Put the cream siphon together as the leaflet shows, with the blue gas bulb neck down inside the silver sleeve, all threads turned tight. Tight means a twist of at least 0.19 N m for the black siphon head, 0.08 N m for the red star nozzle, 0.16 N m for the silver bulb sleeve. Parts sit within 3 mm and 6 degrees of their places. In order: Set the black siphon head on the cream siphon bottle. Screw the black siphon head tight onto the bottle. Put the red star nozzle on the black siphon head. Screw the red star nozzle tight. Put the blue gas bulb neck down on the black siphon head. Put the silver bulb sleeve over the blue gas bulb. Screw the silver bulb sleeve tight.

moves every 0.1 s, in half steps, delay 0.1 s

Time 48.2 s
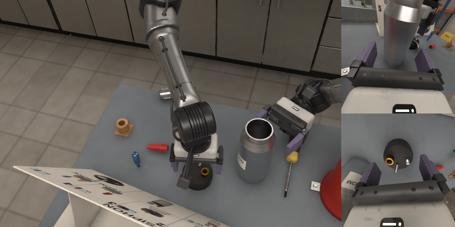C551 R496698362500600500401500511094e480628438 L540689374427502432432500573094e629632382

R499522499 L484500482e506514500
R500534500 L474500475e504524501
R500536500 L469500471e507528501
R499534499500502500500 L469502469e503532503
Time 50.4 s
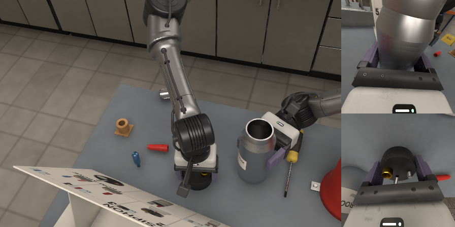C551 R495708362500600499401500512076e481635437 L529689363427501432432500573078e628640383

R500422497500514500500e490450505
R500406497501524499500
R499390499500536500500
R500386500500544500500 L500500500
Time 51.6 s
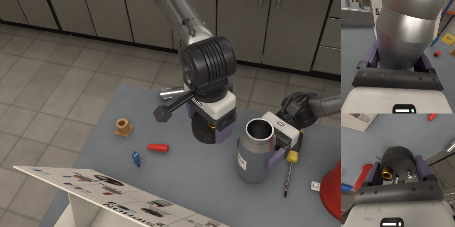C551 R506655362500600500442500582076e482603440 L529689363427501432432500573078e628640383

R601508509500544500500e536490479
R581516507500536500500e532496480
R554522504501526499500e524500486
R531524502500516497500
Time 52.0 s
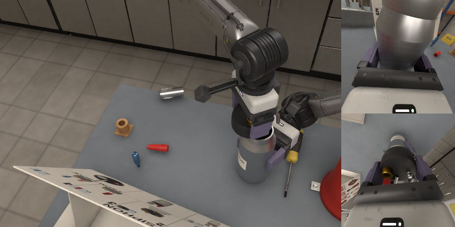C551 R527656364499600500471500596076e489600436 L529689363427501432432500573078e628640383

R514514502
hold
hold
R499500499
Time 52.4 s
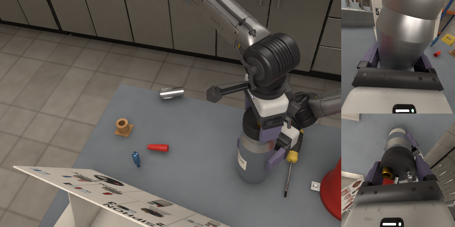C551 R531660365500600500478501598076e491601435 L529689363427501432432500573078e628640383

hold
hold
R500502500
R500506500500500503500
R500510500
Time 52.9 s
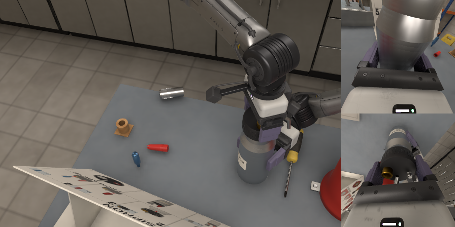C551 R531660365500600500478501598076e491601435 L529689363427501432432500573078e628640383

R501512499499500501500
R500512500
R500512500
R500510500
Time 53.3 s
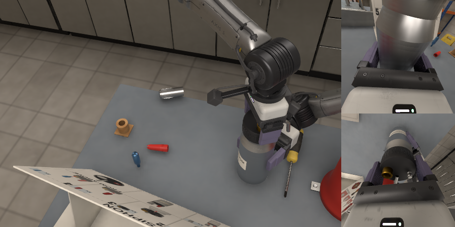C551 R531663365499600499478501598076e491602434 L529689363427501432432500573078e628640383

R500508500
R500504500
hold
hold
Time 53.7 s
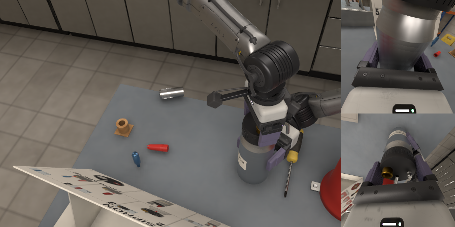C551 R531664365499600499478501598076e491603434 L529689363427501432432500573078e628640383

R500502500500546500500
R500502500500590500500e508486500
R500502500500610500500
R500502500500612500500e513482498
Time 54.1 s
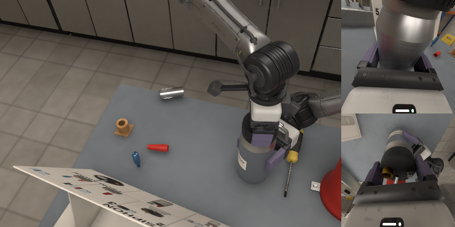C551 R531664365499600500520501598076e491602434 L529689363427501432432500573078e628640383

R500502500500610500500
R500502500500610500500e514480499
R500502500500612500500
R500502500500612500500e514482499
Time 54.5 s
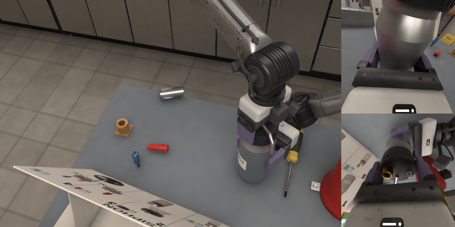C551 R531664365499600501585500553076e494598434 L529689363427501432432500573078e628640383

R500502500500610500500
R500502500500610500500
R500502500500612500500
R500502500500612500500e501498499
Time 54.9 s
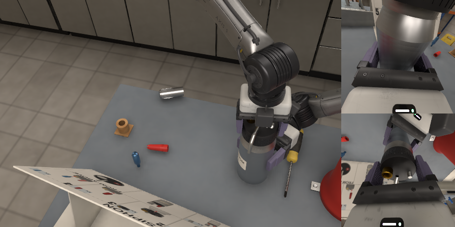C551 R531664365500600501597500474076e496595434 L529689363427501432432500573078e628640383

R499502499500612500500e496506499
R499502499500610500500
R499502499500610500500e497504500
R500502500500612500500
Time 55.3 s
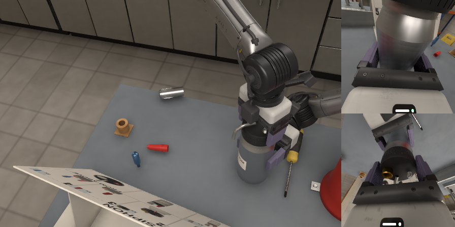C551 R531664365501600501548501412076e496594434 L529689363427501432432500573078e628640383

R500502500500612500500e499498501
R500502500500612500500
R500502500500612500500
R500502500500604500500
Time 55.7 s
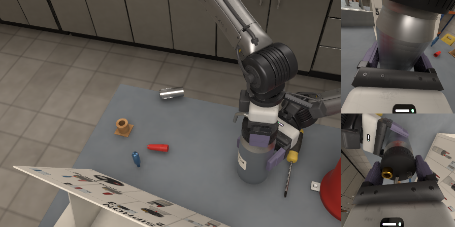C551 R531664364501600500468501405076e497593434 L529689363427501432432500573078e628640383

R500502500500566500500
hold
hold
hold
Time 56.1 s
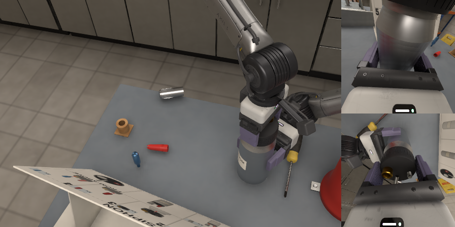C551 R531665364501600500434501425076e498591435 L529689363427501432432500573078e628640383

R500500500500500500500
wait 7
R500500500500500500511
hold
hold
hold
R500494500500494500500
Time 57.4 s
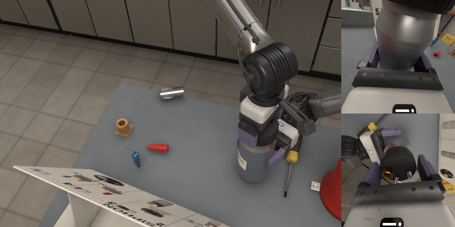C551 R531665364501600500434500425087e498591435 L529689363427501432432500573078e628640383

R500474500500470500500
R497454500500442500500
R497450500500418500500e490494507
R500458500500400500500e490500505
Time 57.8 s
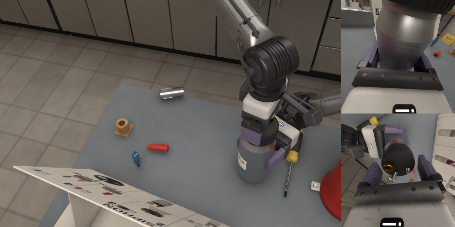C551 R531659364501600500452500413087e497591436 L529689363427501432432500573078e628640383

R501476501500388500500e489510500
R500492500500382500500e489520498
R500500500501378501500e490524496
R500500500500378500500
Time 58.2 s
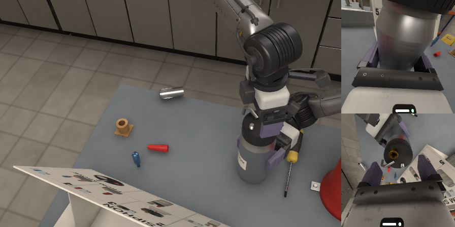C551 R531654365501600501528500404087e495592436 L529689363427501432432500573078e628640383

R500502500500378500500e490520496
R499502501500380500500
R500500500500380500500e494516497
R500500500500378500500
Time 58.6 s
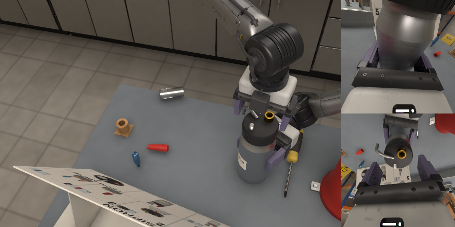C551 R531654365500600501592500461087e492597435 L529689363427501432432500573078e628640383

R500500500500378500500e494516497
R500500500500380500500
R500500500500380500500e494516497
R500502500500378500500
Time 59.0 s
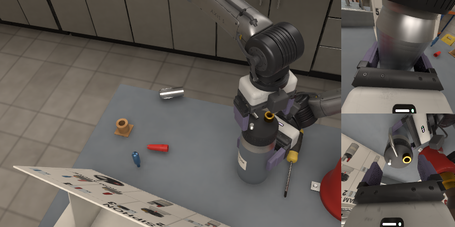C551 R531653365499600500588500547087e491601435 L529689363427501432432500573078e628640383

R500500500500378500500e496512499
R500500500500378500500
R501498499499378501500e497512497
R500502500500378500500
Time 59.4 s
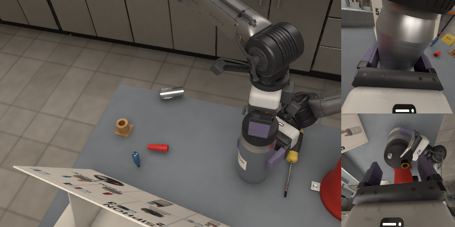C551 R531653365499600500519500598087e489604435 L529689363427501432432500573078e628640383

R500502500500378500500e496512499
R500502500500380500500
R500500500500380500500e497508500
R500508500500380500500
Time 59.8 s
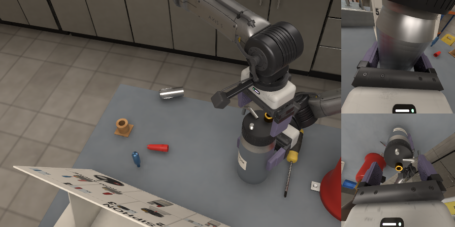C551 R531654364500600499435501576087e488607435 L529689363427501432432500573078e628640383

R500524500500382500500
R500542500500386500500e494530497
R500552500500400500500e496526499
R500546500500422500500
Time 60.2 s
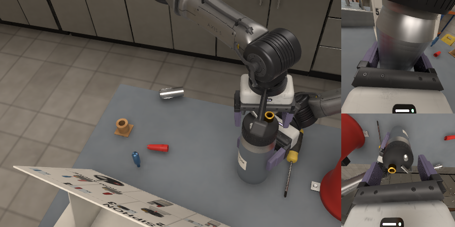C551 R531659364500600499400500501087e487612434 L529689363427501432432500573078e628640383

R500530500500456500500
hold
R500500500
hold
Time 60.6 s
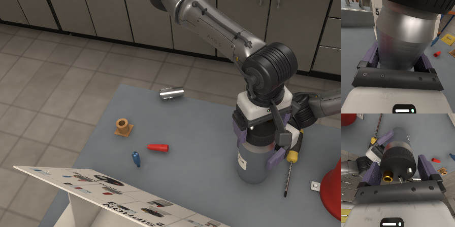C551 R531665364501600499407500464087e487616434 L529689363427501432432500573078e628640383

R500500500500500500479
hold
hold
hold
hold
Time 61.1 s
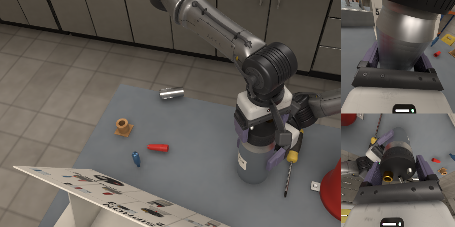C551 R531665364501600499407500464075e487615434 L529689363427501432432500573078e628640383

hold
R500500500500512500500
R500500500500552500500
R500500500500592500500
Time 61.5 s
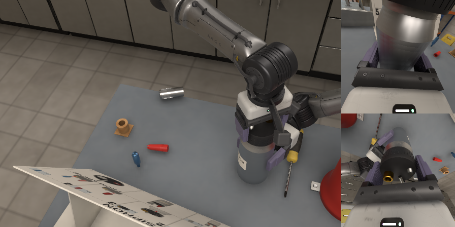C551 R531665364501600499404500472075e487615434 L529689363427501432432500573078e628640383

R500500500500610500500e501488501
R500500500500614500500
R500500500500616500500
R500500500500616500500e503490500
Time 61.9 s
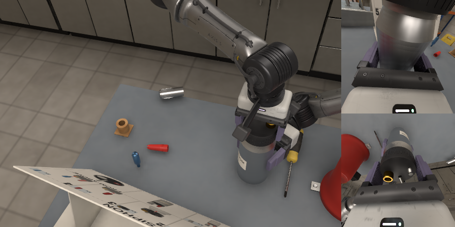C551 R531665364500600499413500549075e487614434 L529689363427501432432500573078e628640383

R500500500500616500500
R500500500500614500500e503490500
R500500500500614500500
R500500500500614500500e504484501
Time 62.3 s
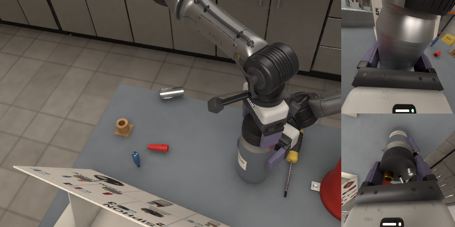C551 R531665365499600499478500598075e488612434 L529689363427501432432500573078e628640383

R500500500500616500500
R500500500500616500500
R500500500500616500500e504486501
R500500500500614500500
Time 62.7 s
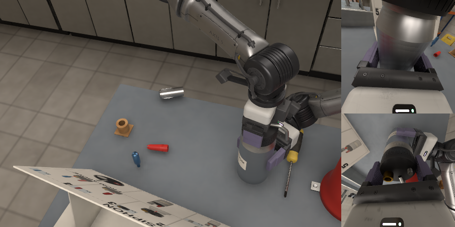C551 R531665365499600500559500581075e489610434 L529689363427501432432500573078e628640383

R500500500500614500500
R500500500500616500500e504486501
R499500499500616500500
R500500500500614500500
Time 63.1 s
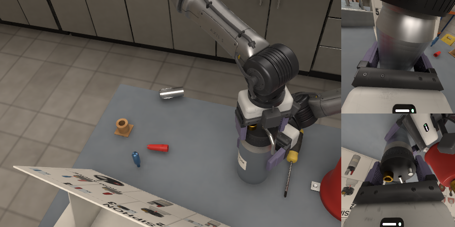C551 R531665365500600501600500510075e490607434 L529689363427501432432500573078e628640383

R500500500500614500500e506486500
R500500500500616500500
R500500500500616500500
R500500500500614500500e507480501
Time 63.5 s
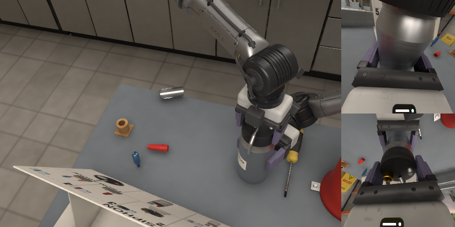C551 R531665365501600501573500432075e491605434 L529689363427501432432500573078e628640383

R500500500500614500500
R500500500500616500500
R500500500500616500500e510480501
R500500500500614500500
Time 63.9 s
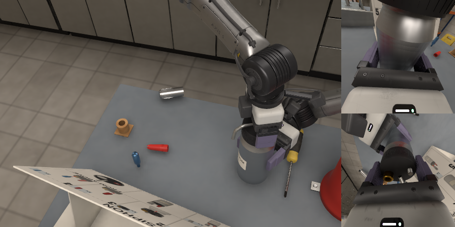C551 R531666365501600500498500400075e492601434 L529689363427501432432500573078e628640383

R500500500500614500500
R500500500500604500500e513478501
R499500499500564500500
hold
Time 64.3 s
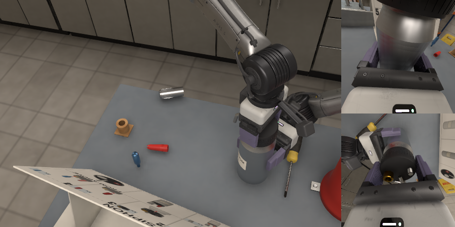C551 R531666364501600500429501430075e494597434 L529689363427501432432500573078e628640383

hold
R499500501500500500511
hold
R500500500
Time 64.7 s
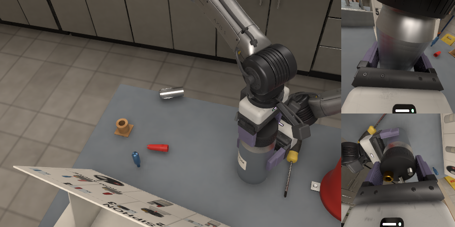C551 R531666364501600499426501432075e495596434 L529689363427501432432500573078e628640383

hold
hold
hold
hold
R500490500500480500500
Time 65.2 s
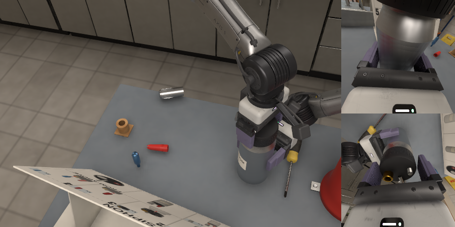C551 R531666364501600500426501432086e495596434 L529689363427501432432500573078e628640383

R500476500500448500500
R500464500500416500500
R500456500500396500500e493496504
R499458501500386500500e494496503
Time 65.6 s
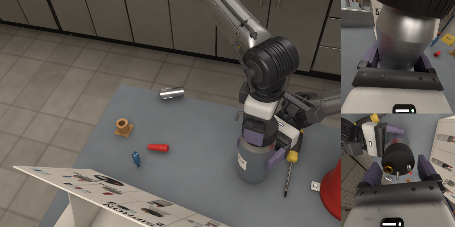C551 R531660365501600500463501407086e494596435 L529689363427501432432500573078e628640383

R500468500500384500500e494502503
R500486500500384500500e494514497
R500494500500384500500e494516497
R500498500500382500500
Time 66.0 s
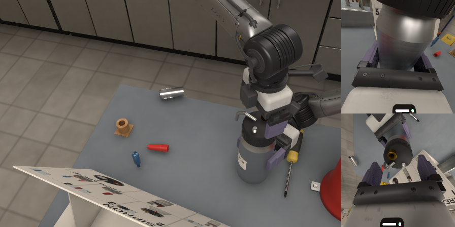C551 R531654365501600501545500411086e492597435 L529689363427501432432500573078e628640383

R500500500500382500500
R500502500500384500500e496516496
R500506500500388500500
R500518500500402500500
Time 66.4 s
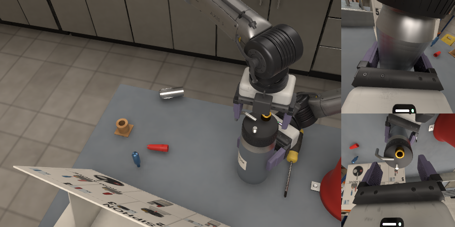C551 R531654365500600501597500476086e491601435 L529689363427501432432500573078e628640383

R500536500500424500500
R500546500500446500500e498526493
R500550500500464500476e498522496
R500538500500480500500
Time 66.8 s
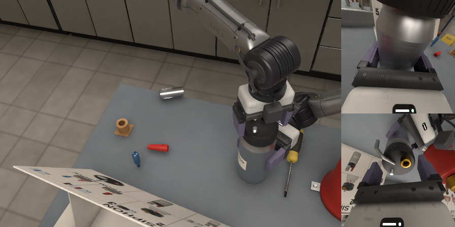C551 R531662364499600501596500526086e490606434 L529689363427501432432500573078e628640383

hold
hold
R500500500
hold
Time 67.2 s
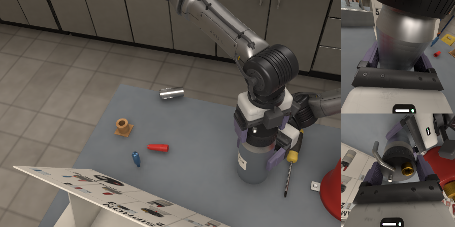C551 R531666364500600501595500532076e489609434 L529689363427501432432500573078e628640383

hold
hold
hold
R499500501500530500500
R499500501500576500500
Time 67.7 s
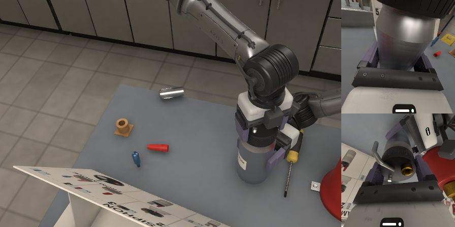C551 R531666365500600501595500530075e489609434 L529689363427501432432500573078e628640383

R500500500500606500500e506486500
R500500500501614501500
R500500500501616501500
R500500500500616500500e504484501
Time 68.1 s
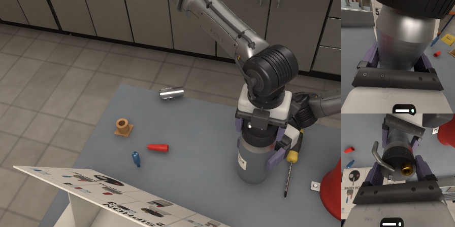C551 R531666364500600501590500456075e490607434 L529689363427501432432500573078e628640383

R500500500500616500500
R500500500501616501500e509478503
R500500500501616501500
R500500500500616500500
